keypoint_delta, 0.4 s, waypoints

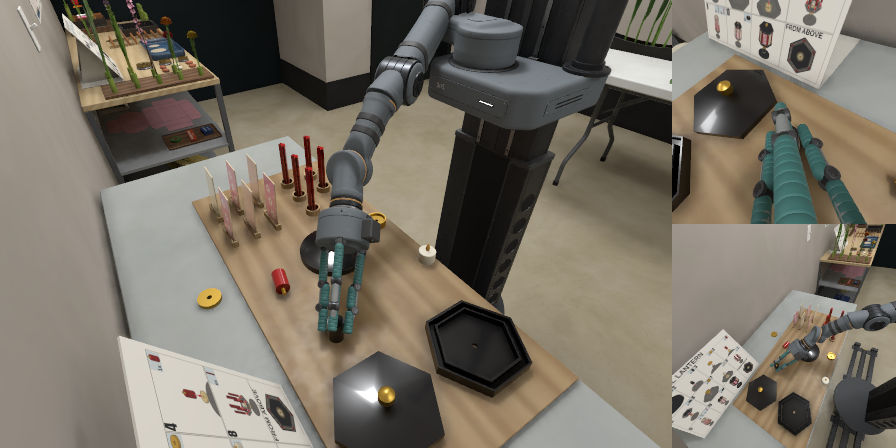R -19 538 387, -12 52 -84, -90 -42 -14, 37. Base. Camera 594, -2 63 77, 100 3 0

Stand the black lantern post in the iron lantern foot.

R497477477520554555491555535
